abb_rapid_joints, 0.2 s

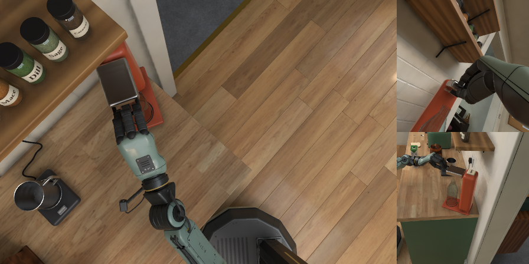R joints 57 14 103 -45 -21 40, 427 -625 320, 28 -86 -42, 13 -40 91, 4, tips 20 44 147, 27 67 149, 5 69 148, -16 70 146. Torso joints 759. Camera 256 -465 1064, -1 -15 -99, -100 4 1
MoveAbsJ [57.0,14.4,103.4,-45.4,-20.9,40.2], vmax, fine, tool0;
g_MoveTo 4.5;
Set_thumb [20.0,44.4,147.1];
Set_index [27.0,67.1,149.0];
Set_middle [5.3,68.8,148.5];
Set_ring [-16.1,70.0,146.5];
Set_torso [758.8];

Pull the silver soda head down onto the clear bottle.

MoveAbsJ [57.1,14.3,103.1,-45.7,-20.8,40.7], vmax, fine, tool0;
g_MoveTo 0.0;
Set_thumb [21.0,53.4,144.1];
Set_index [27.0,62.1,147.0];
Set_middle [5.3,66.8,148.5];
Set_ring [-16.1,65.0,144.5];
